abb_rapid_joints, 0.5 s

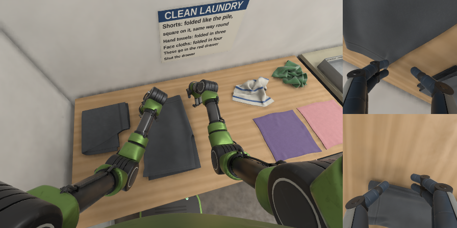R joints 0 18 75 23 -53 145, 662 -185 875, 9 2 -100, -88 -46 -9, 45, tips 0 -32 145, 12 31 147, -12 31 147. L joints -24 18 77 -31 -104 -33, 602 75 885, 43 -3 -90, -46 86 -25, 45, tips 0 32 145, 12 -31 147, -12 -31 147. Torso joints 716. Base. Head -5 60. Camera 101 -6 1705, 50 -4 -87, -9 -100 0
T_ROB_R: MoveAbsJ [0.0,18.1,74.8,22.7,-52.8,144.8], vmax, fine, tool0;
T_ROB_R: g_MoveTo 45.5;
T_ROB_R: Set_thumb [0.0,-31.8,145.1];
T_ROB_R: Set_index [11.5,30.9,146.5];
T_ROB_R: Set_middle [-11.5,30.8,146.7];
T_ROB_L: MoveAbsJ [-23.7,18.0,76.9,-31.0,-104.3,-33.3], vmax, fine, tool0;
T_ROB_L: g_MoveTo 45.4;
T_ROB_L: Set_thumb [0.0,31.6,145.3];
T_ROB_L: Set_index [11.5,-30.7,146.6];
T_ROB_L: Set_middle [-11.5,-31.0,146.8];
Set_torso [715.8];
Set_base [0.0,0.0,0.0];
Set_head [-4.9,60.0];

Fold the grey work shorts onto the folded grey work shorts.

T_ROB_R: MoveAbsJ [-2.0,20.6,70.8,20.5,-51.3,148.4], vmax, fine, tool0;
T_ROB_R: Set_thumb [0.0,-31.6,145.3];
T_ROB_R: Set_index [11.5,30.5,147.0];
T_ROB_R: Set_middle [-11.5,31.0,146.7];
T_ROB_L: MoveAbsJ [-24.5,22.4,69.8,-39.2,-97.5,-55.1], vmax, fine, tool0;
T_ROB_L: g_MoveTo 45.9;
T_ROB_L: Set_thumb [0.0,31.9,145.4];
T_ROB_L: Set_index [11.5,-30.9,146.7];
T_ROB_L: Set_middle [-11.5,-31.0,147.0];
Set_base [0.0,0.1,0.0];
Set_head [-4.8,60.0];
